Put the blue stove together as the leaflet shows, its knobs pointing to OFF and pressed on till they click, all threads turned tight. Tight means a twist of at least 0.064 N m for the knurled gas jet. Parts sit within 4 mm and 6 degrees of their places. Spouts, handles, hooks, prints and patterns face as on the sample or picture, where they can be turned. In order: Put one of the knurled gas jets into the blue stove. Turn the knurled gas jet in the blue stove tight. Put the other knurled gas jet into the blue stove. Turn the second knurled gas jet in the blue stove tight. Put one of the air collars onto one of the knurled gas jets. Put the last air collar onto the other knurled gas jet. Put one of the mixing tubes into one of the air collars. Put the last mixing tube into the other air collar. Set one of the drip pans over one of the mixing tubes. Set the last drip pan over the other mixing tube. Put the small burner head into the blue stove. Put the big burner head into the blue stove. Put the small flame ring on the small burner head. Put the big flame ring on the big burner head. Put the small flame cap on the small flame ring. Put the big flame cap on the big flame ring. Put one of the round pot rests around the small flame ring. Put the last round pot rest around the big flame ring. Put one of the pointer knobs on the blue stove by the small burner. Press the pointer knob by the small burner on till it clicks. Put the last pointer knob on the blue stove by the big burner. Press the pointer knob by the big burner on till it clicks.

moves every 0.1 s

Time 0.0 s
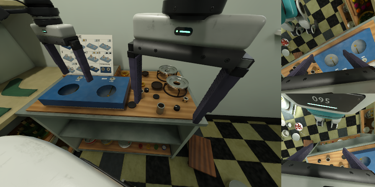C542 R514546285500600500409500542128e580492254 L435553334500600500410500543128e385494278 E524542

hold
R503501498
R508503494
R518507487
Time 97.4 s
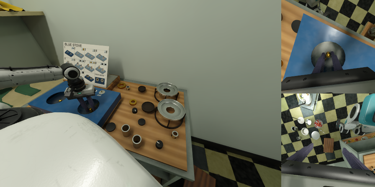C541 R595581195500600500424500565128e592544126 L422618344499600500406500465027e376531287 E540541

L500501500500449499500
L500500500500449500500e500502500
L500499500500450500500
L500500500500450500500
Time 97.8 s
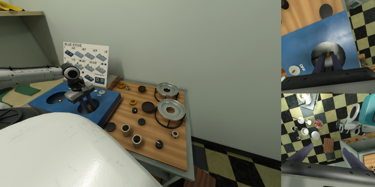C541 R595580195500600500424500565128e592544126 L422618344500600500458500409027e376531287 E540541

L500500500500449500500e500501500
L501500500500453500500
L500500500500471500500
L500500500
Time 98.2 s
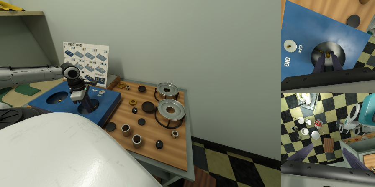C541 R595580195500600500424500565128e592543126 L422618344500600500520500402027e376531287 E540541

hold
hold
L500500500500478500500
L500500500500460500473e500501500
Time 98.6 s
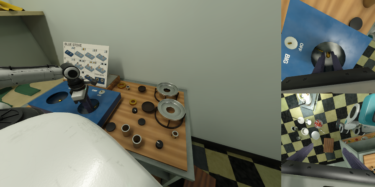C541 R595580195500600500424500565128e592543126 L422618344500600500535500406027e376531288 E540541

L500500500500472500500
hold
L500500500500499500500
hold
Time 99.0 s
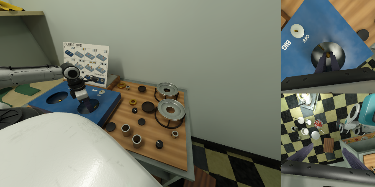C541 R595580195500600500424500565128e592543126 L422618344500600500557500418017e376531287 E540541

hold
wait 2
L500500500500521500500
L500500500500543500500
L500500500500550500500e499503499
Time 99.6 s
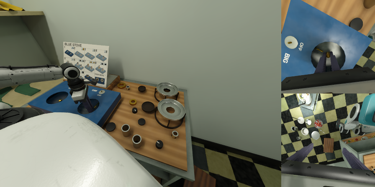C541 R595580195500600500424500565128e592544126 L422618344500600500518500402017e376531288 E540541

L500500500500551500500
L500500500500551500500
L500500500500550500500
L500500501500550500500e500501500
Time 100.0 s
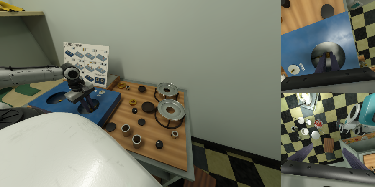C541 R595581195500600500424500565128e592543126 L422618344500600500444500417017e376531288 E540541

L500500501500551500500
L500500501500551500500
L500500501500550500500e499501499
L500500501500550500500
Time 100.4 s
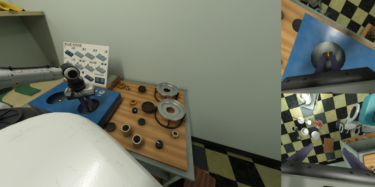C541 R595580195500600500424500565128e592544126 L422618344500600500402500481017e376531287 E540541

L500500501500551500500
L500500501500551500500
L500500501500550500500e500502500
L501500501500550500500
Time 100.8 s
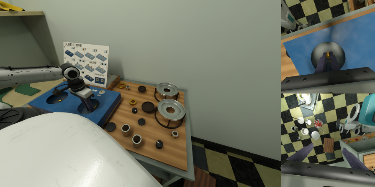C541 R595581195500600500424500565128e592544126 L422618344500600500412500547017e376531287 E540541

L501500501500551500500
L501500501500551500500e501501502
L501500501500551500500
L501500501500551500500
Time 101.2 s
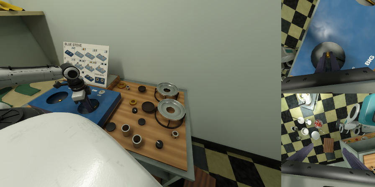C541 R595580195500600500424500565128e592544126 L422618344500600500480500598017e376531287 E540541

L501500501500550500500e499501499
L501500500500550500500
L501500500500551500500
L501500500500551500500e500501500
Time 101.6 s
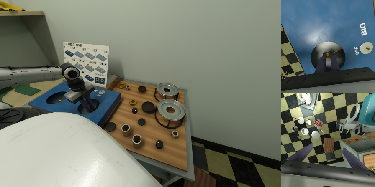C541 R595580195500600500424500565128e592544126 L422618344500600500546500589017e376530287 E540541

L501500500500551500500
L501500500500551500500
L501500500500550500500
L501500500500550500500e501502502
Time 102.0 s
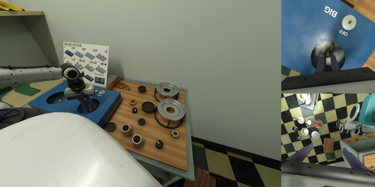C541 R595580195500600500424500565128e592544126 L422618344500600500595500531017e376530287 E540541

L501500500500551500500
L501500500500551500500
L500500500500547500510e500502500
L500500500500529500509
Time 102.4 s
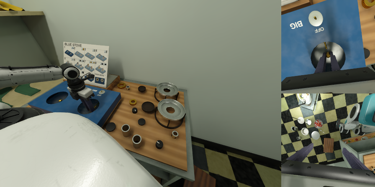C541 R595580195500600500424500565128e592543126 L422618344501600500588500452017e376530287 E540541

hold
hold
L500500500500496501500
L500500499500478500500
